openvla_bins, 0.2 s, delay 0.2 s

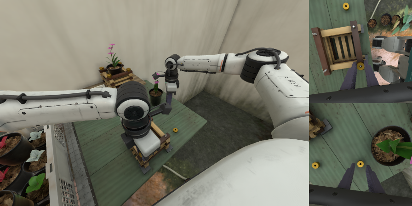R 87 0 656, 0 73 68, 1 -68 73, 36. L -43 185 380, 0 73 68, 62 54 -57, 23. Base. Camera 1304, 0 -73 -68

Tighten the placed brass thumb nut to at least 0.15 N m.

128 128 128 128 128 128 72 128 128 128 128 128 128 69 128 128 128
